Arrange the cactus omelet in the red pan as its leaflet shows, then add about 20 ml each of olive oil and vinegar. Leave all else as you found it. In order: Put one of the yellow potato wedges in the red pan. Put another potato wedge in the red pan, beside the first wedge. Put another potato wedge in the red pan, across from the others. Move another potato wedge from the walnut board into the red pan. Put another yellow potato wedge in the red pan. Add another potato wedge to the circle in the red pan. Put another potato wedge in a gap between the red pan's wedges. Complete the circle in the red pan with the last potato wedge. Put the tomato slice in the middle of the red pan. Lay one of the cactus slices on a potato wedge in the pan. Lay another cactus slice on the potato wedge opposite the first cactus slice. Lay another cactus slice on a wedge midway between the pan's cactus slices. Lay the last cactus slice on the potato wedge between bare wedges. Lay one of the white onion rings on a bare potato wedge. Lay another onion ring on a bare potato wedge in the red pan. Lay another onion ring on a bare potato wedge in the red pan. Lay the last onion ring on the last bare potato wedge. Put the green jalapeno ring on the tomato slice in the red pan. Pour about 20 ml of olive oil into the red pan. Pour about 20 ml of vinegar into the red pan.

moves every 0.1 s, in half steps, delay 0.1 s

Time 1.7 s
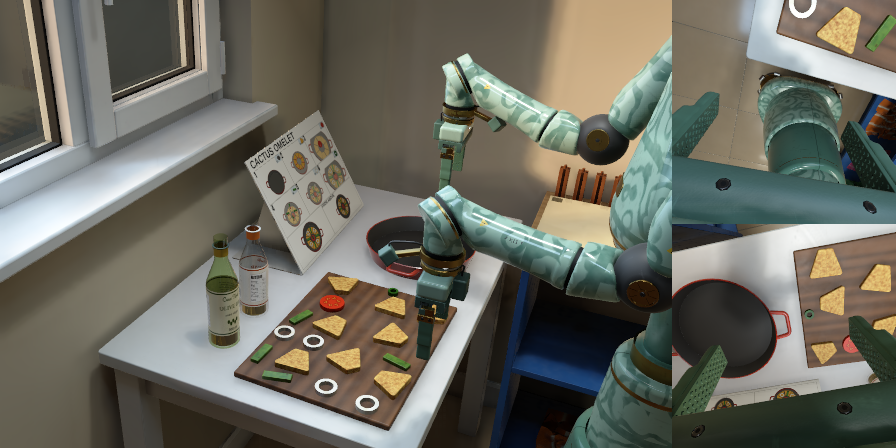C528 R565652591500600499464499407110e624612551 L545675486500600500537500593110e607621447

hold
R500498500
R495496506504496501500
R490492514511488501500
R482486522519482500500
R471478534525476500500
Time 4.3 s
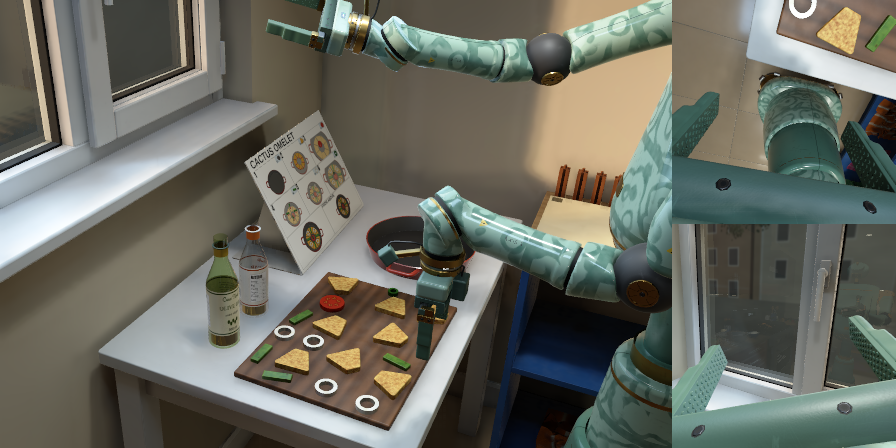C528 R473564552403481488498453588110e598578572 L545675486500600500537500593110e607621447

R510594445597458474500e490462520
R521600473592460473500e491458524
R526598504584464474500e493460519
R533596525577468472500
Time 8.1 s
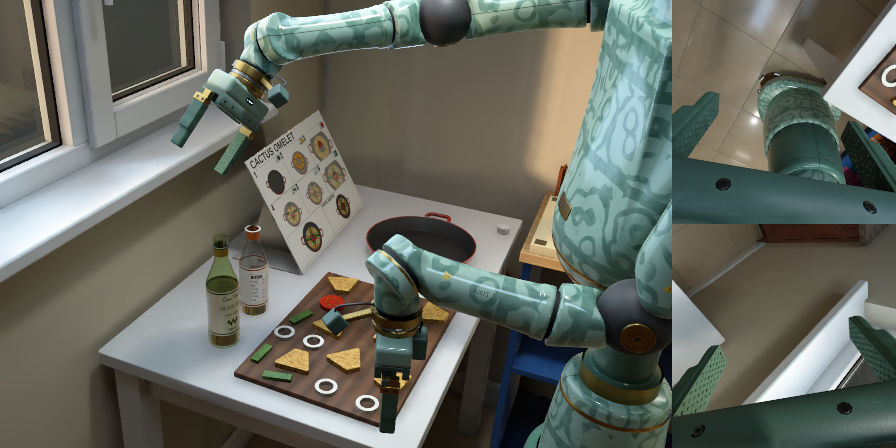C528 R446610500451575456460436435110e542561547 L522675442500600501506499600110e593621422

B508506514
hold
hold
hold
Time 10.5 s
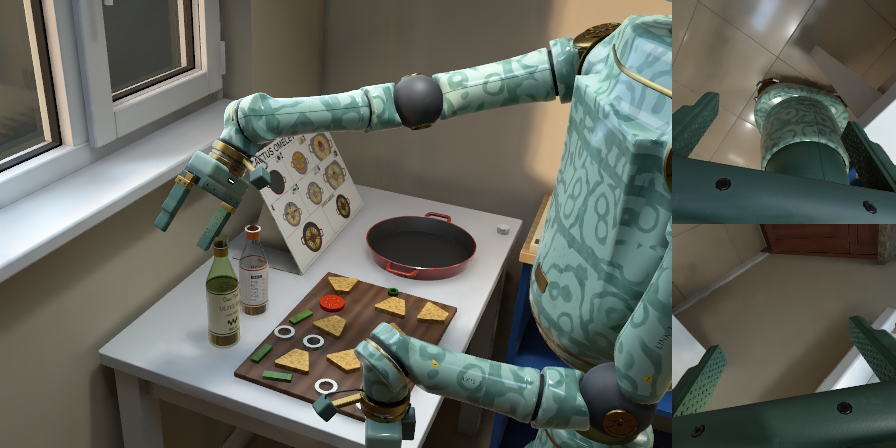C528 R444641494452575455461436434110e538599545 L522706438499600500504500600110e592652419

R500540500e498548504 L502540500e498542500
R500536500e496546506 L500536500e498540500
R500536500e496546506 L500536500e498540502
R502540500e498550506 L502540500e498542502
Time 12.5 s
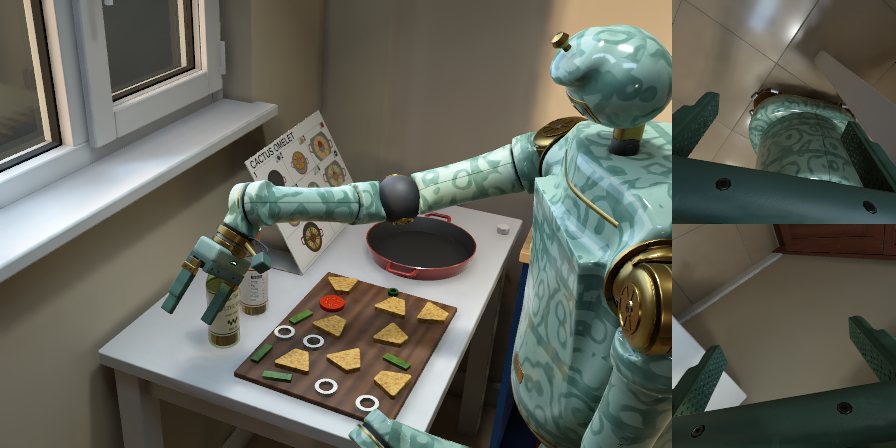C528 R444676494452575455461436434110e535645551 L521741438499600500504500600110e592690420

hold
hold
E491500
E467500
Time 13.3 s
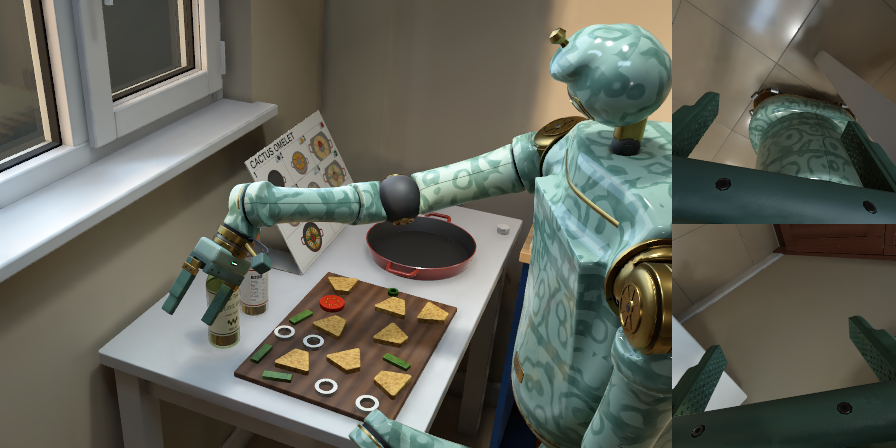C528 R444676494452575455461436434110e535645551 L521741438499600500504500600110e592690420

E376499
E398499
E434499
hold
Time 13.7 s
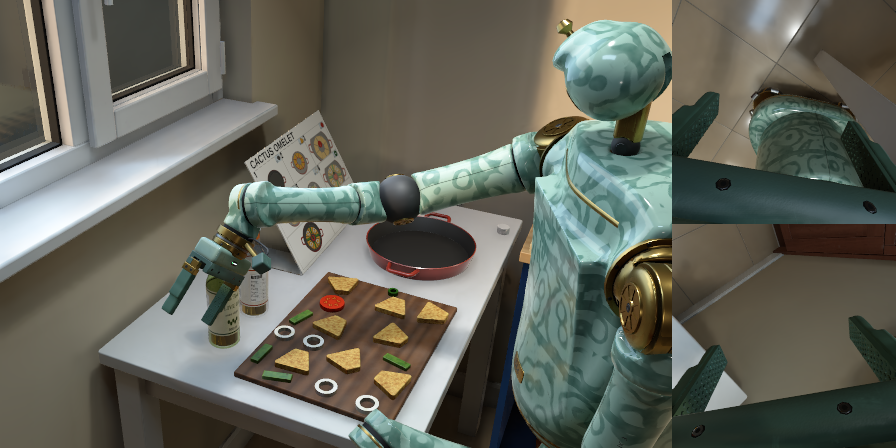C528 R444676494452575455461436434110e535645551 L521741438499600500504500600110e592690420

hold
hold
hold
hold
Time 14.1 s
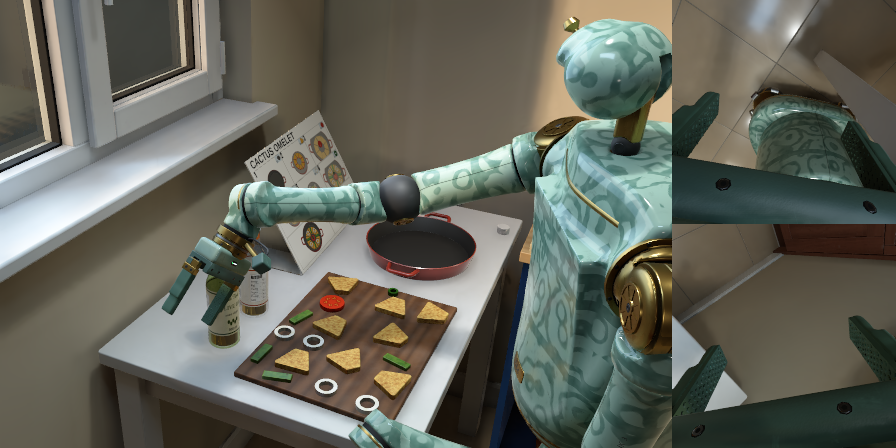C528 R444676494452575455461436434110e535645551 L521741438499600500504500600110e592690420

hold
R513500509505498497460
R530502521509496492460
R546504532513494488460
R561508540514492483500
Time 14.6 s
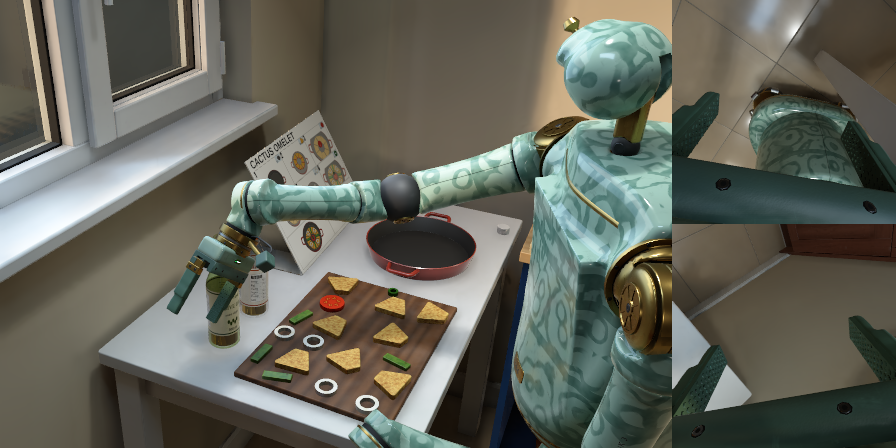C528 R448677497456579458460440430110e536645556 L521741438499600500504500600110e592690420

R576514550521490479500
R585522558527488475481
R585530561527488475500
R585540561528488474500
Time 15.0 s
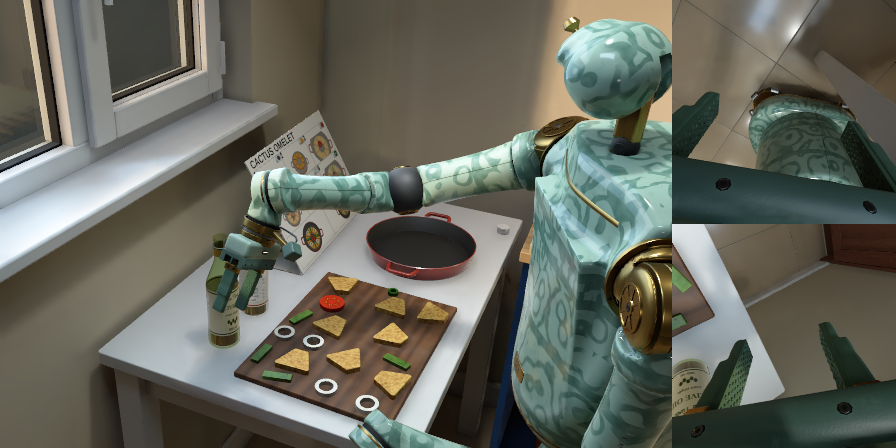C528 R464681509471591469458459419061e540645567 L521741438499600500504500600110e592690420

R579552555528488474500
R572564552528488474500
R560576544529488475500
R548584536528488477500
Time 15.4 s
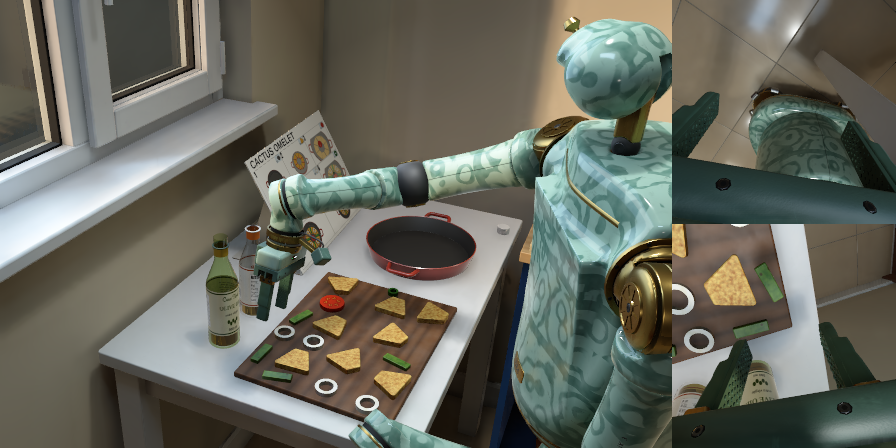C528 R480693521490599488461485409061e544647572 L521741438499600500504500600110e592690420

R533582523519492484500
R519574514512496492500
R509558508505498497500
R503540503
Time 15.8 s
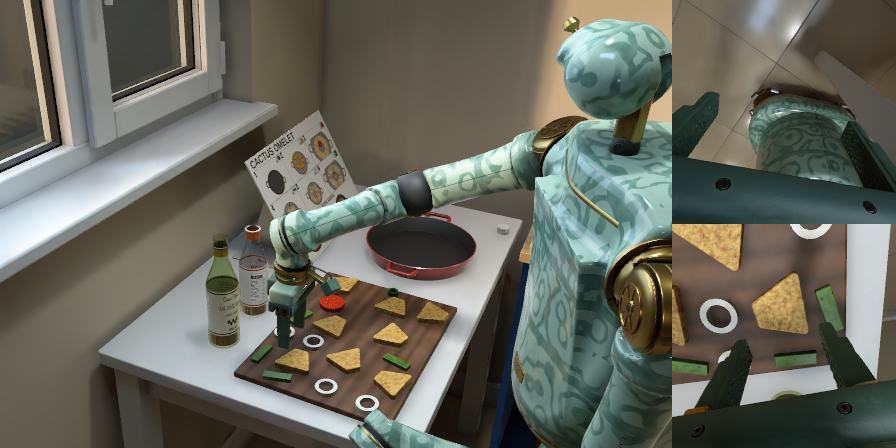C528 R486711525500600500465500406061e545652568 L521741438499600500504500600110e592690420

R503522500
hold
hold
hold
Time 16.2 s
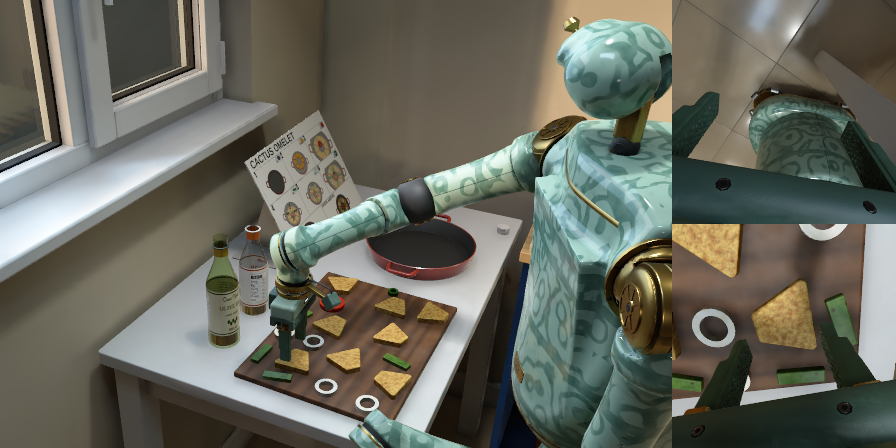C528 R487715525500600500465500406061e546653568 L521741438499600500504500600110e592690420

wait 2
R507508498
R512518495
R510526495
R505528497
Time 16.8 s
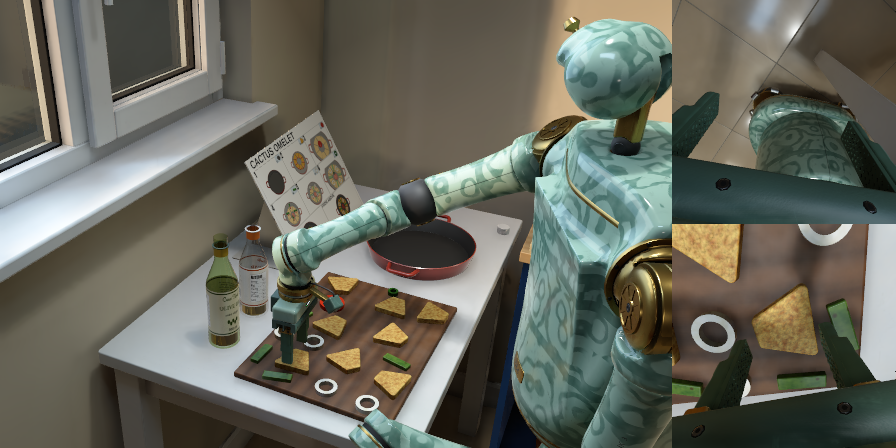C528 R488717525500600500465500406061e547655568 L521741438499600500504500600110e592690420

R501522498
R500516500
hold
hold
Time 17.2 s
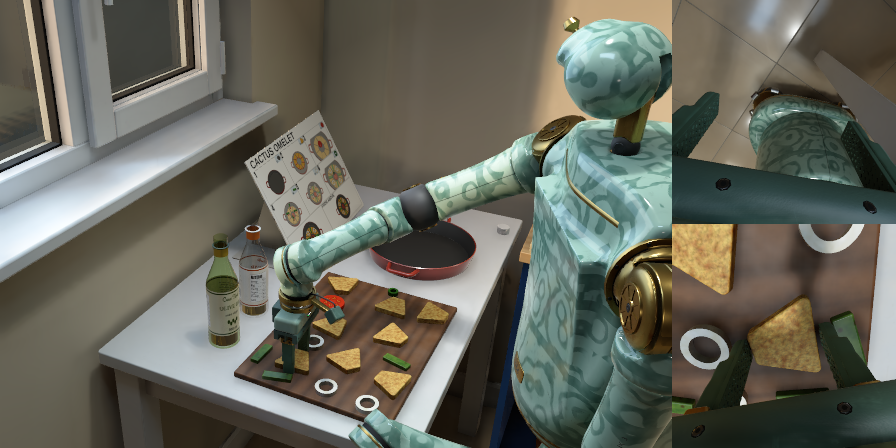C528 R488722525500600500465500406061e547656566 L521741438499600500504500600110e592690420

hold
R500498500500500500491
hold
hold
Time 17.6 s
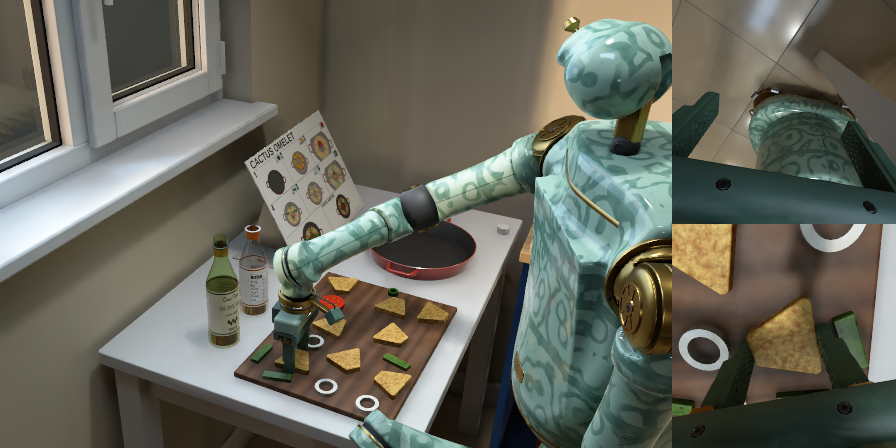C528 R488722525500600500465500406055e547656566 L521741438499600500504500600110e592690420

R501500498
R501490498
R503472500
R508460512
R522460532
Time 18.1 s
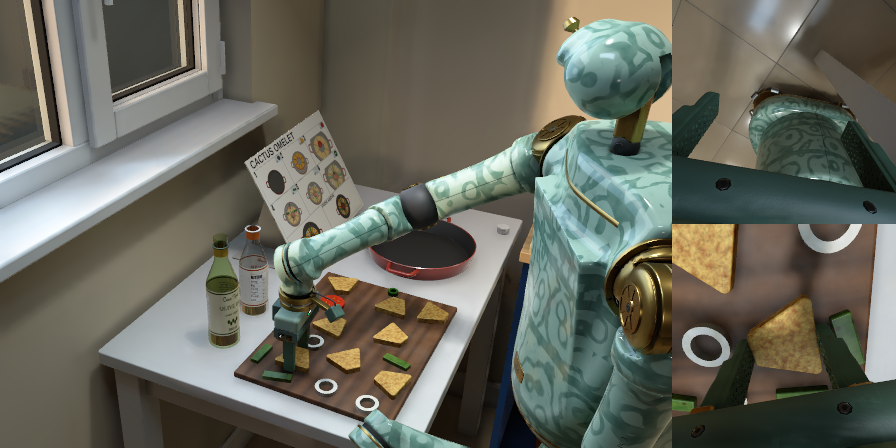C528 R489718525500600500465500406055e547655569 L521741438499600500504500600110e592690420

R537462556
R551468573498502499500
R557472584
R560476586500502497500
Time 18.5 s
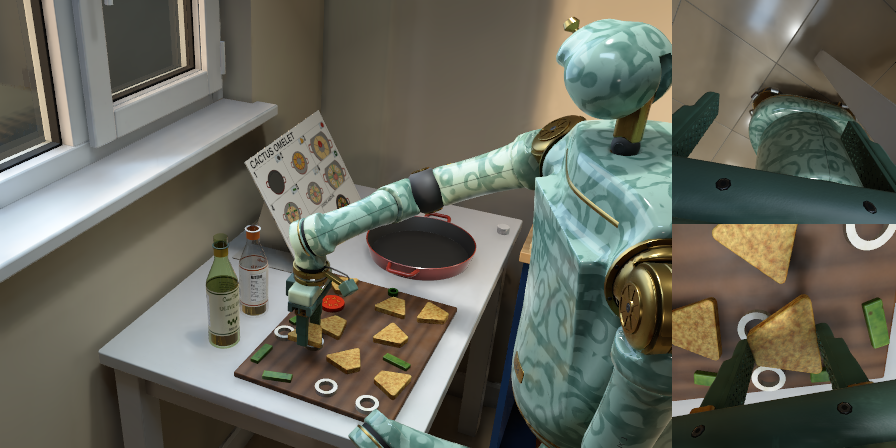C528 R499710540499600500464499407055e557650585 L521741438499600500504500600110e592690420

R559480585
R559484588
R560486589501502498500
R560486589
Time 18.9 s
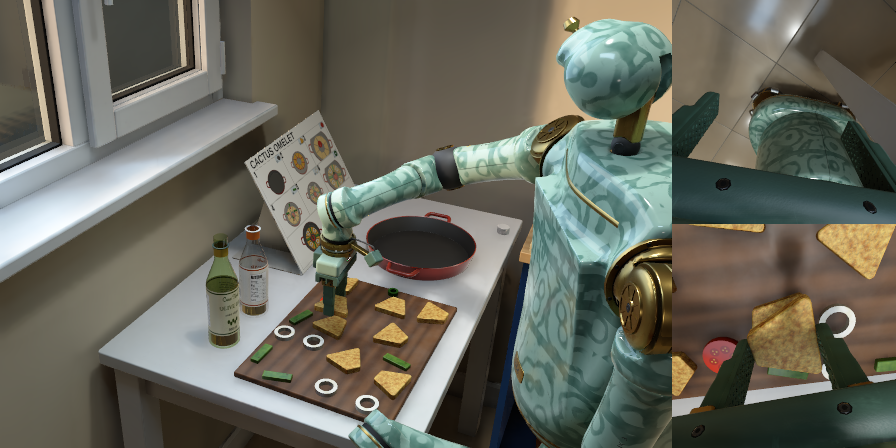C528 R510707557500600500464500407055e571643600 L521741438499600500504500600110e592690420

R559488588
R559492588
R560492589500502500500
R560494589
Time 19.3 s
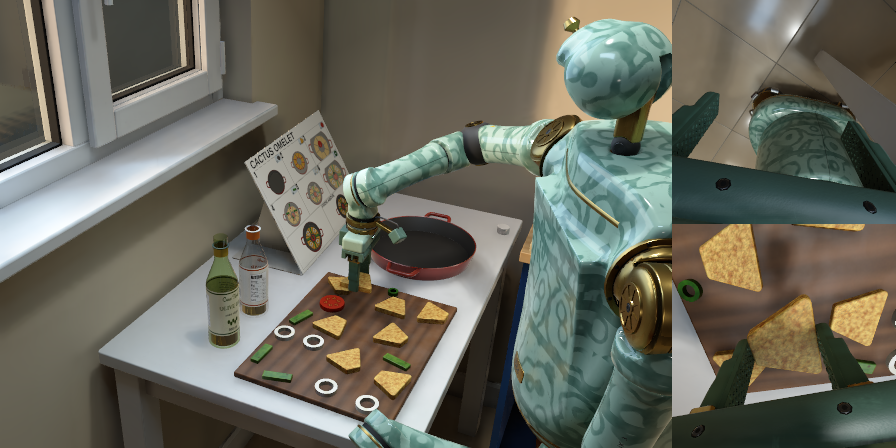C528 R524704579500600500462500407055e588631610 L521741438499600500504500600110e592690420

R560496586
R560500586
R559504588500502497500
R559508588
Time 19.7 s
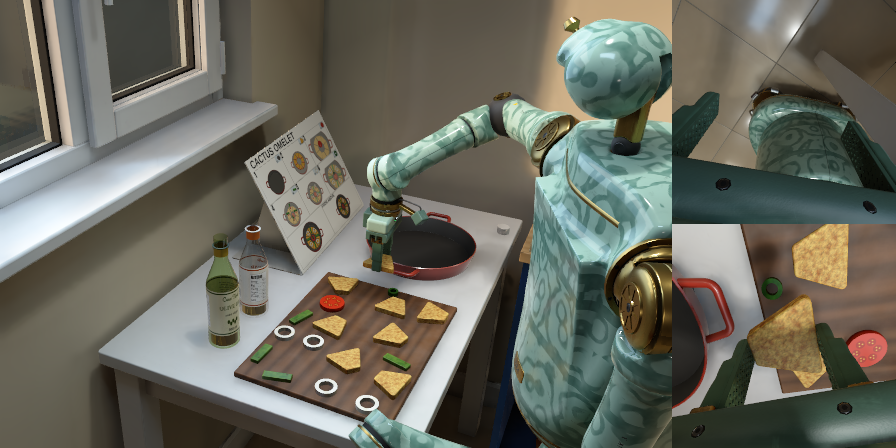C528 R536704596500600500462500408055e600617614 L521741438499600500504500600110e592690420

R557512587
R559520585
R552530577502502501500
R543542564
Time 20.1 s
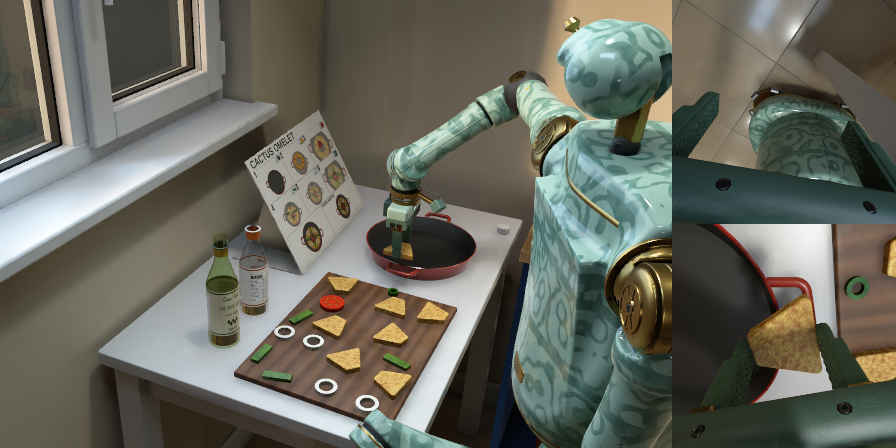C528 R548709614500600500461500408055e606608614 L521741438499600500504500600110e592690420

R530546547
R517542526
R508530509
hold
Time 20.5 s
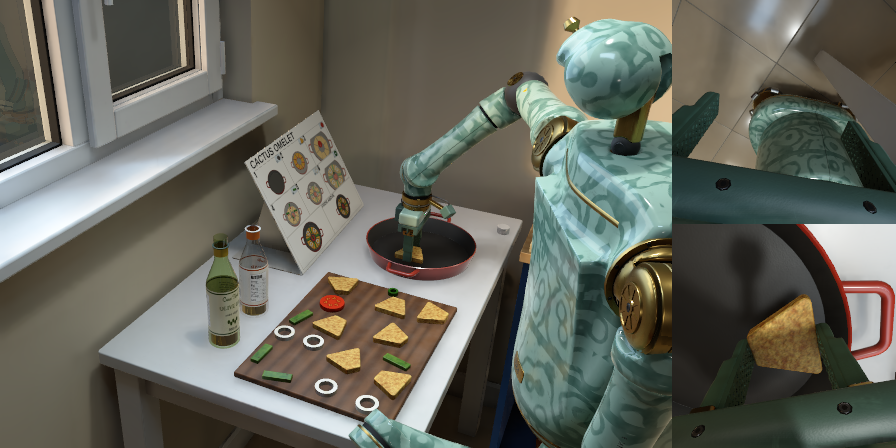C528 R554718623500600500461500408055e604612614 L521741438499600500504500600110e592690420

hold
hold
R500500500
hold
R499504504
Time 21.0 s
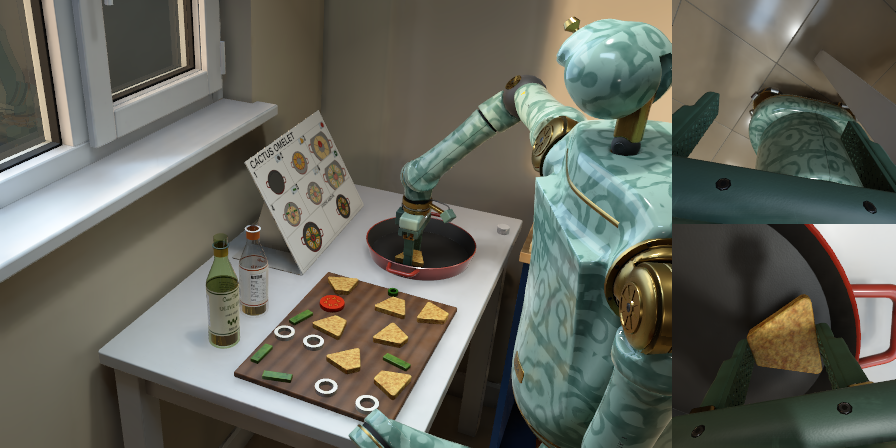C528 R554719623500600500460500408055e604612614 L521741438499600500504500600110e592690420

R501510508
R500516506497500500500
R502520501
R500518500
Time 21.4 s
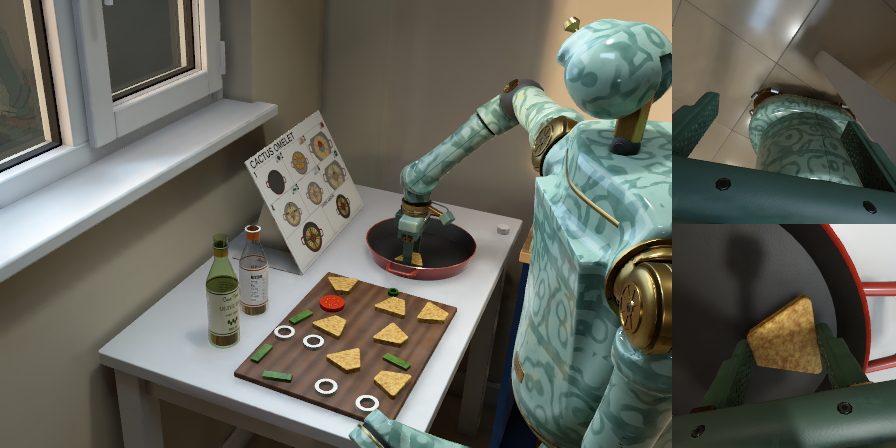C528 R554723624500600499460499408055e603615614 L521741438499600500504500600110e592690420

R500514500502500501510
R500508500502500501509
hold
hold
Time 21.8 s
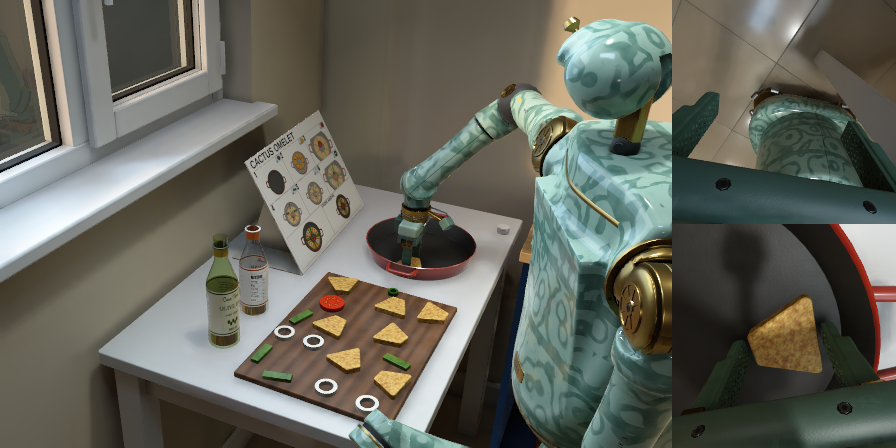C528 R554725624500600500461499408064e603617614 L521741438499600500504500600110e592690420

R500496500
R500480500
R501462498
R499448492
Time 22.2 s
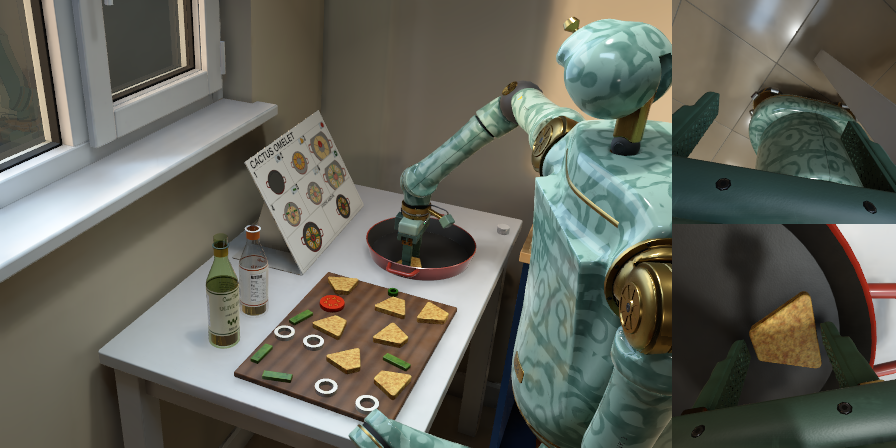C528 R554721624500600500460500408064e604613614 L521741438499600500504500600110e592690420

R496442480500502500504
R487446457
R481456433498502499500
R477470419498504499500
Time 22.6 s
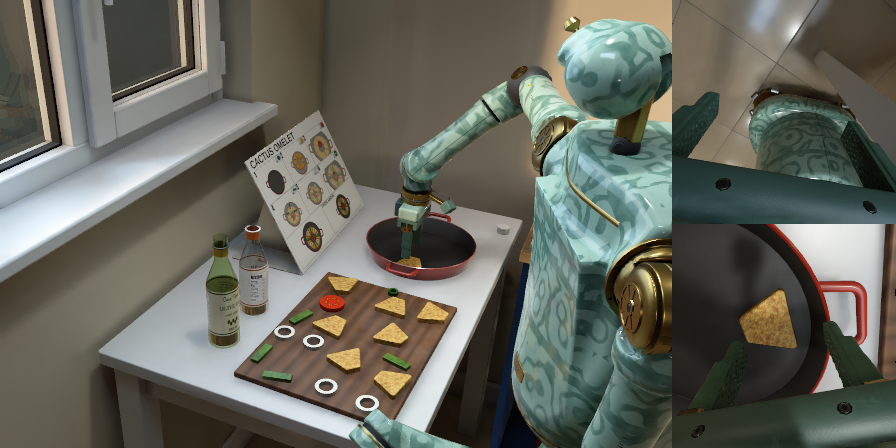C528 R551709615500600500459500409068e606606614 L521741438499600500504500600110e592690420

R477484414
R475498410500504500500
R474506411
R475512412500504500500
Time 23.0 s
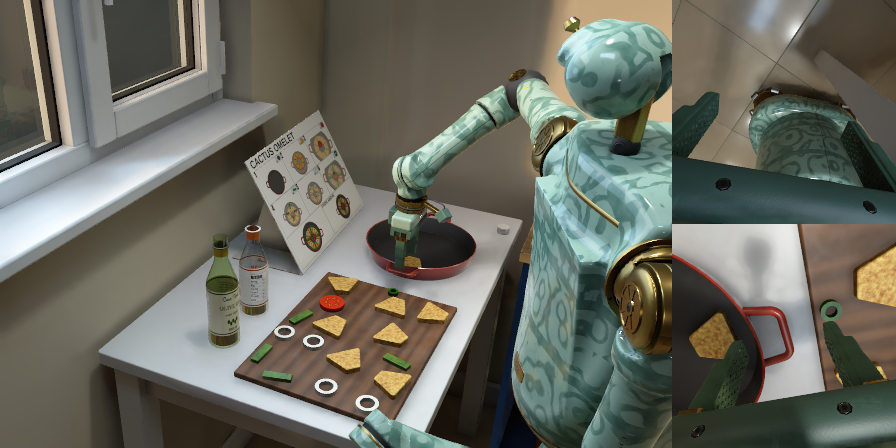C528 R546708596500600500457500410068e603612614 L521741438499600500504500600110e592690420

R475518412
R477522422500502500500
R481524430498502499500
R485522450497502500500
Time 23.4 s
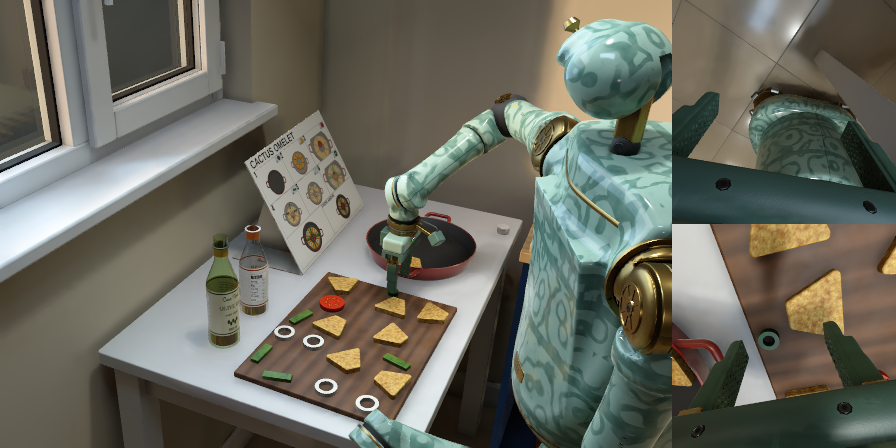C528 R541712579501600500455500411068e597626613 L521741438499600500504500600110e592690420

R491520468499502502500
R497514485
hold
R501500498
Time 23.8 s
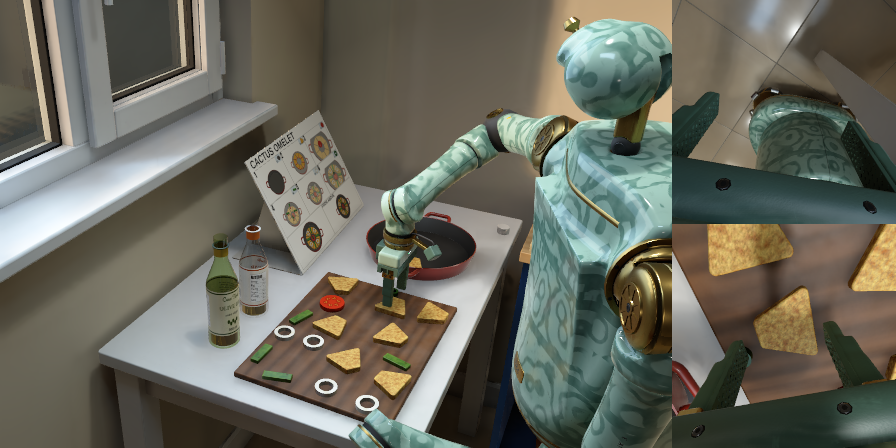C528 R539715575500600499454499411068e595631611 L521741438499600500504500600110e592690420

hold
R500502500
R501518498
R503534497501502498500
R503532497
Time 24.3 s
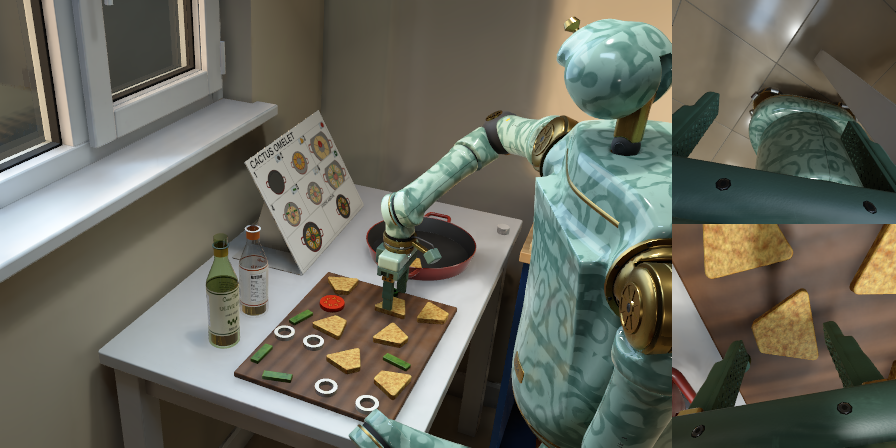C528 R540719574501600500453500411068e594633611 L521741438499600500504500600110e592690420

R501520498
R500508500
R500502500
hold
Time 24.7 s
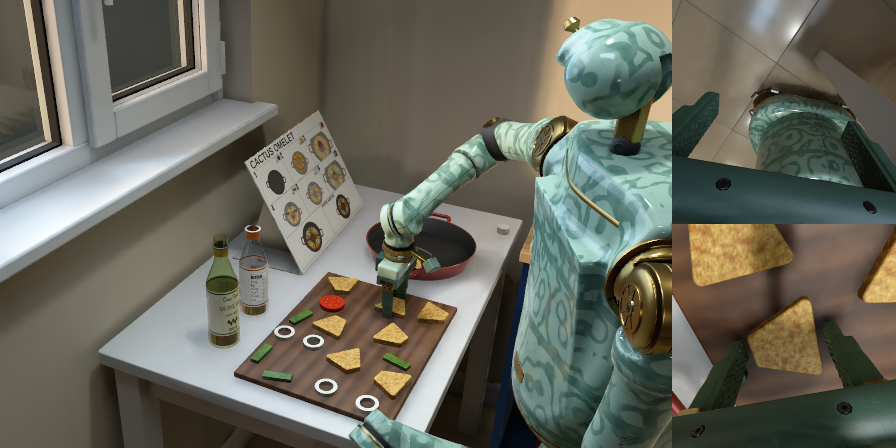C528 R540722574501600500453500412068e594635610 L521741438499600500504500600110e592690420

R500498500502500501484
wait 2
R501500498
R501496498
R501482498
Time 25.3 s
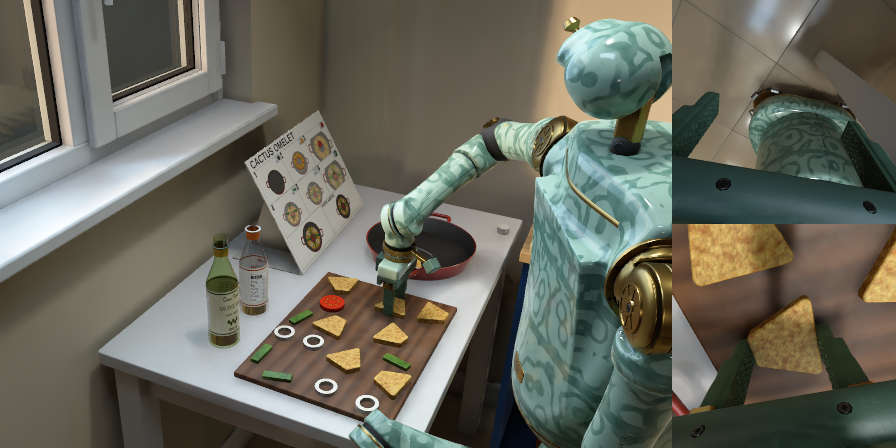C528 R540722574500600501453501412055e594635610 L521741438499600500504500600110e592690420

R500464503
R508458515498492499500
R519458533498484499500
R529462552500476500500
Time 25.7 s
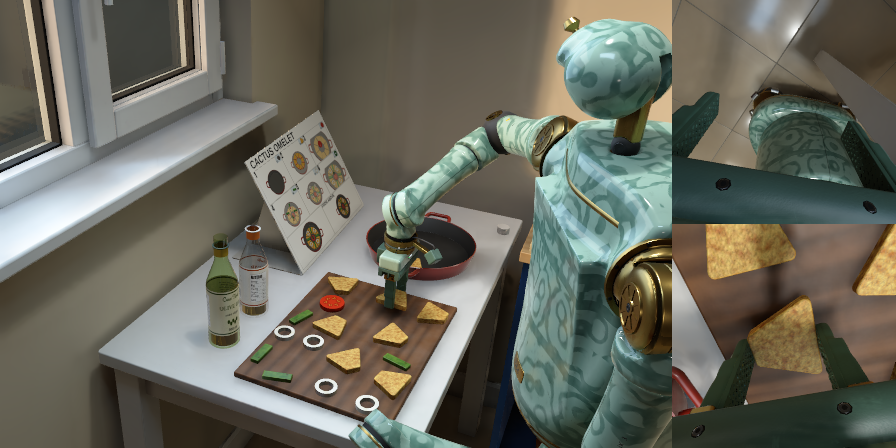C528 R541715576500600500457500410055e597627612 L521741438499600500504500600110e592690420

R539468565500470500500
R542476571500466500500
R542482574500466500500
R542488574500468497500
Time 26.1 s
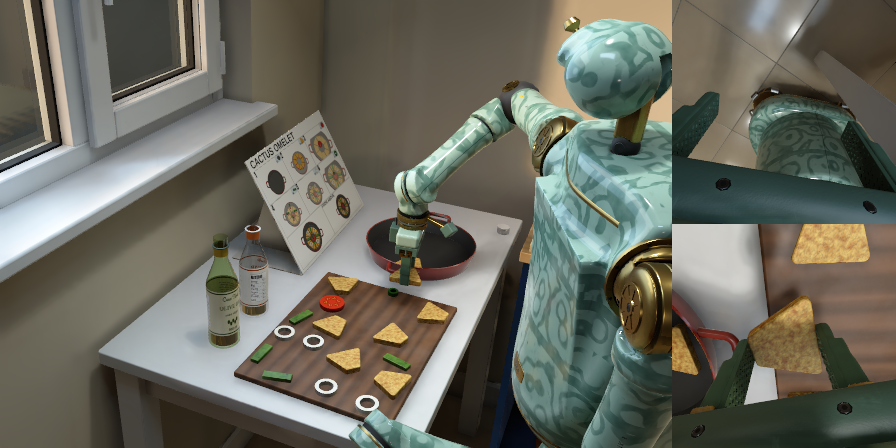C528 R549709591500600500479500402055e604609614 L521741438499600500504500600110e592690420

R541492575501466498500e530450496
R542496576500466500500
R544502575500466500500
R545512573501466498500
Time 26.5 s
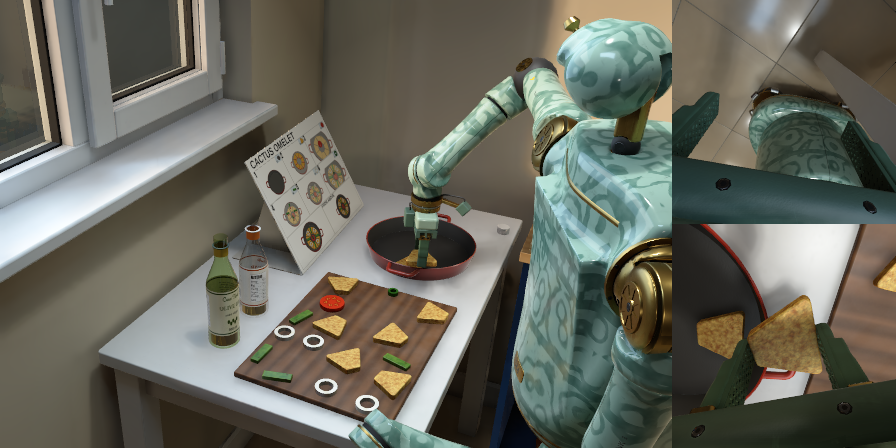C528 R558708607500600500504500400055e609600613 L521741438499600500504500600110e592690420

R540518569501466498500
R533530560500468500500
R526538546500472500500
R518540529501480498500
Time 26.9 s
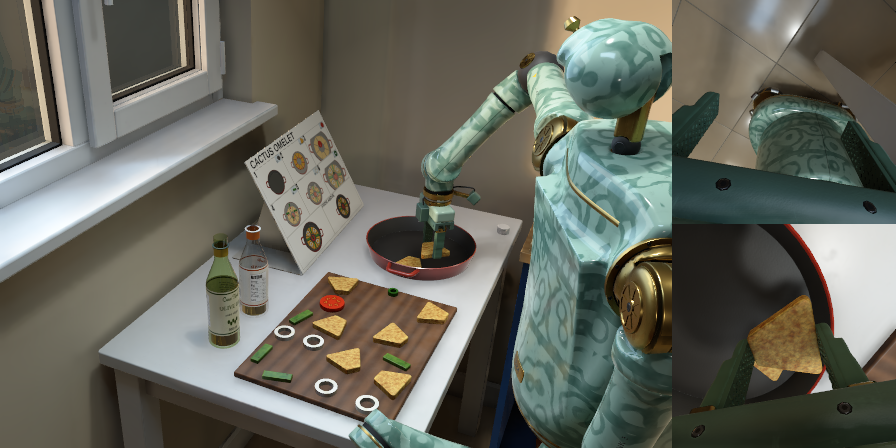C528 R567715623500600500531500405055e610601613 L521741438499600500504500600110e592690420

R508532512503488500500
R503518503502494501500
hold
R501500498
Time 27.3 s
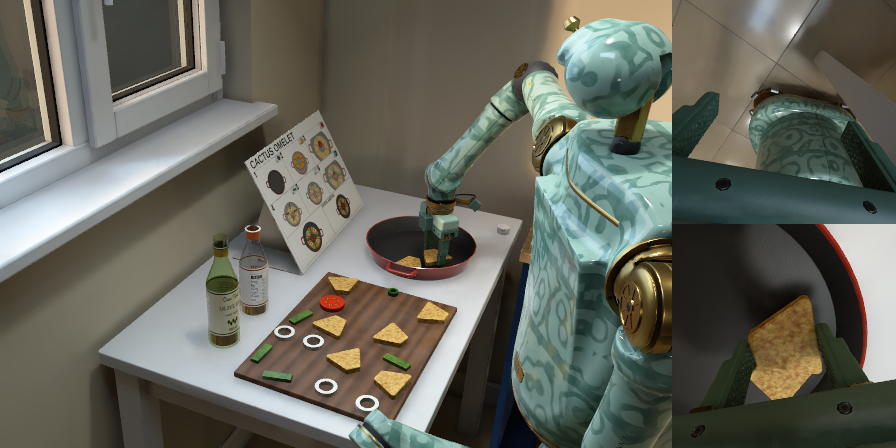C528 R568719624500600500536500407055e609604614 L521741438499600500504500600110e592690420

hold
R500502500
R498514499500498500500
R497526497
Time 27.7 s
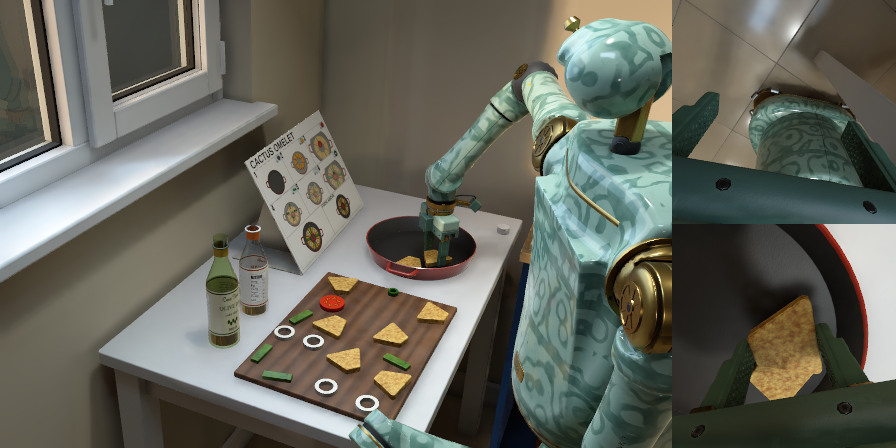C528 R568721624500600500536500407055e608606614 L521741438499600500504500600110e592690420

R498526499
R500518500498500499510
R500506500500500500509
R500496497
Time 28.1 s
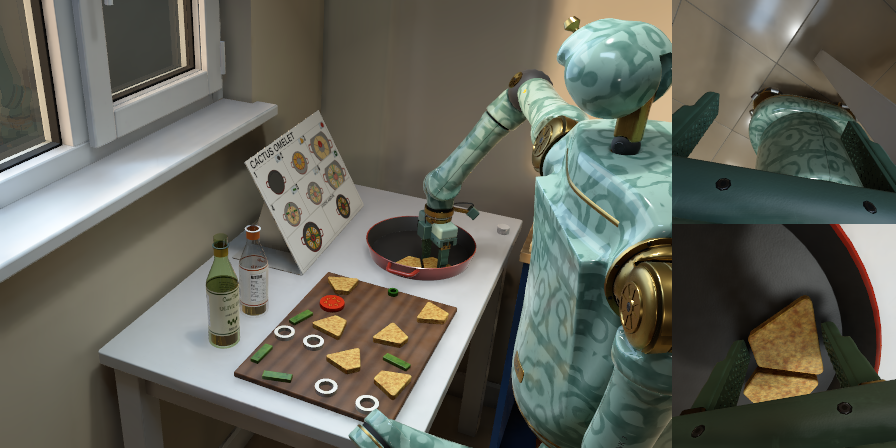C528 R567725624500600500537500407064e607609614 L521741438499600500504500600110e592690420

R501480498
R501464498500498500500
R499448492500492500500
R497440476500484500506
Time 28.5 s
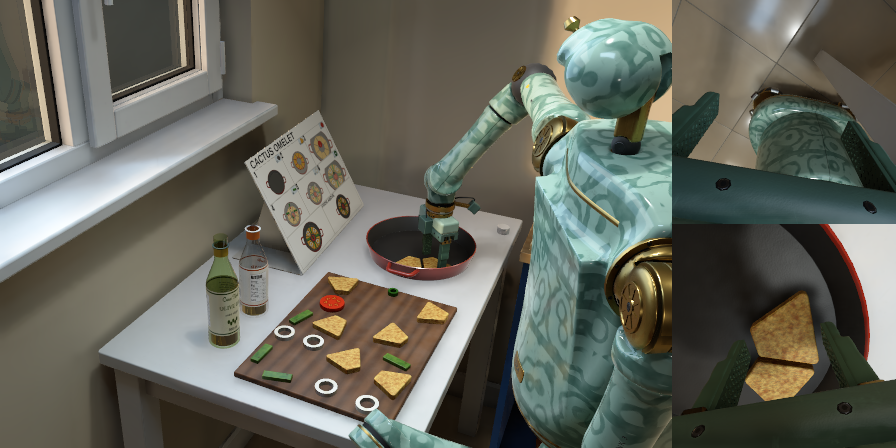C528 R567718623500600500539500408064e609603614 L521741438499600500504500600110e592690420

R495444448498476499500
R492454421498470499500
R491472407500466500500
R490488401500466500500
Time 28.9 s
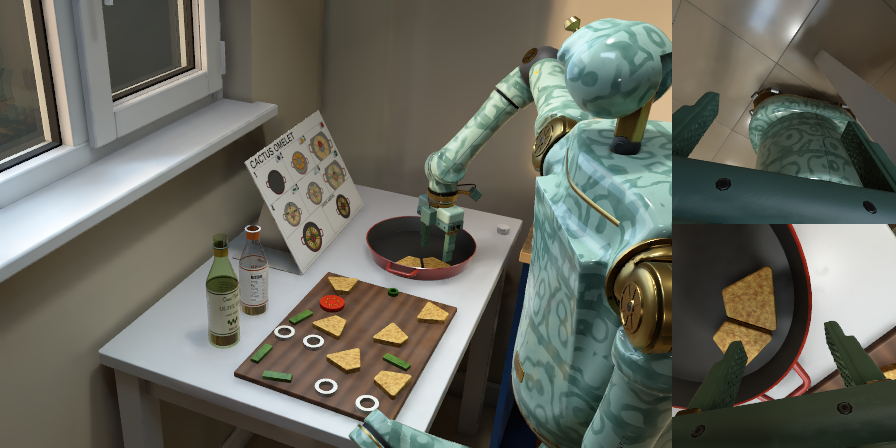C528 R566708608500600501558500419070e611596612 L521741438499600500504500600110e592690420

R490498401497466500500
R489506400497466500500
R489514400500468500500
R489518403500468500500
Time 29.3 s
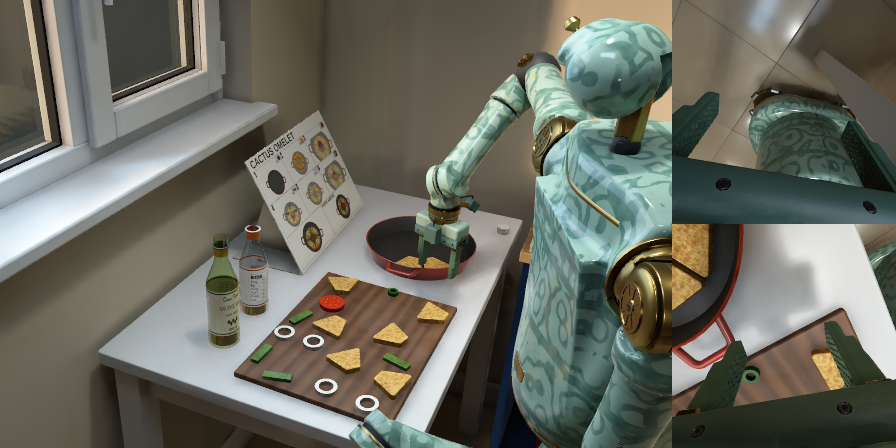C528 R563709586500600500577500436070e607603614 L521741438499600500504500600110e592690420

R491520410500468500500
R493522423498472499500
R494524442498480499500
R496522462500488500500
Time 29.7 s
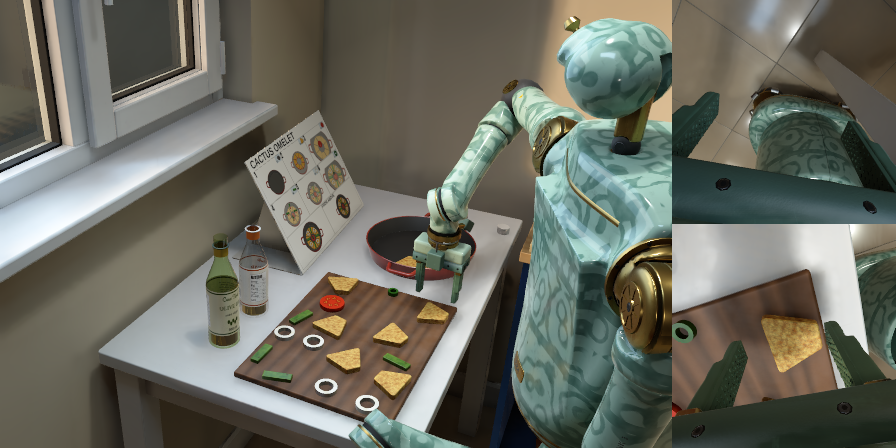C528 R562714570501600500588499453070e602618614 L521741438499600500504500600110e592690420

R499512483
R501504493499498502500
R501500498
R502500501500500500500
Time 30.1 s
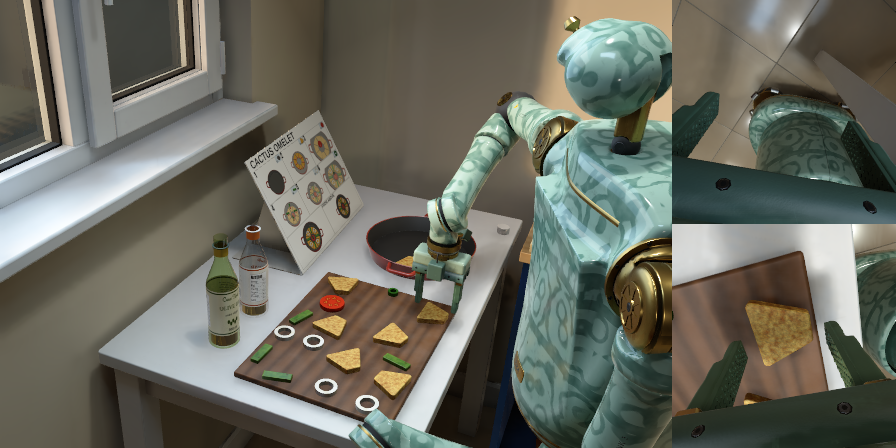C528 R561715567500600500589500455070e601621614 L521741438499600500504500600110e592690420

R502502501
R500518500501502498500
R497532500501504498500
R498530499
